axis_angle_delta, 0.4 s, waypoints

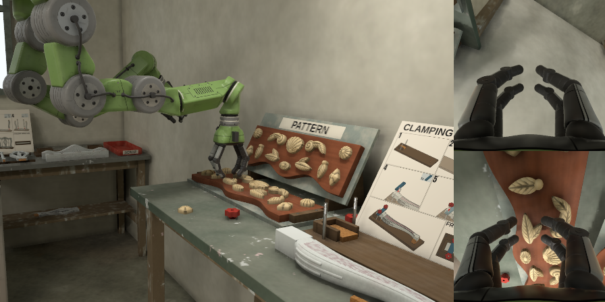R 580 -98 66, 0 0 -100, 100 -9 0, 38, tips 19 -27 146, 18 27 146, -18 29 147, -18 -28 147. L 586 300 205, 59 12 -80, -37 92 -13, 19, tips 19 17 147, 18 -18 147, -18 -18 147, -18 17 147. Base. Camera -111 -1268 371, 50 85 -17, 87 -50 2

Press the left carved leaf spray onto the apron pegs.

right position: 0.0 -0.1 0.8; rotation: 1.00 -0.09 -0.02 2.2; gripper: 2.7; thumb: 0.0 0.7 0.0; index: 0.0 -0.6 0.0; middle: 0.0 -0.7 0.0; ring: 0.0 0.7 0.0
left position: 0.0 0.0 0.0; rotation: 0.99 -0.09 -0.05 0.1; gripper: 2.0; thumb: 0.0 0.1 0.0; index: 0.0 0.0 0.0; middle: 0.0 0.0 0.0; ring: 0.0 0.0 0.0
base: 0.0 0.0 0.0
